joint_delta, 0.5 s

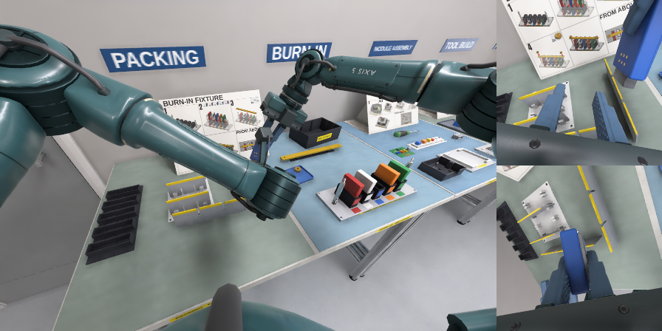R joints 110 33 -105 76 -50 72 36, 542 -97 229, -2 48 -88, 3 -88 -48, 21. L joints 114 -3 -113 111 -126 99 -84, 468 -17 201, 86 23 -45, -2 -87 -49, 36. Torso joints 403. Base. Camera 115 -9 483, 78 -8 -62, -10 -100 0

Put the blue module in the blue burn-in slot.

R568705442623373505373487 L519498509506524504501500 B500500500
